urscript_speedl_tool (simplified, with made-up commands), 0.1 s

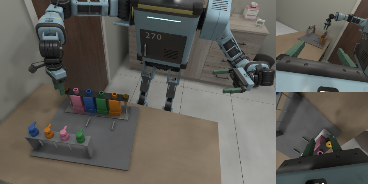R -362 585 627, -6 99 -11, -71 3 70, 48. L 389 509 622, -99 7 -9, -9 -8 99, 110. Base. Camera 1560, 2 69 73, 100 -3 0

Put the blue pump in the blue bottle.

right: speedl(in_tool([0.138, -0.080, 0.013, 0.19, 0.46, -0.49]), a=5)
right: rq_move(143)
left: speedl(in_tool([0.000, 0.000, 0.000, 0.00, 0.00, 0.00]), a=5)
left: rq_move(0)
set_base([0.000, 0.000, 0.00])
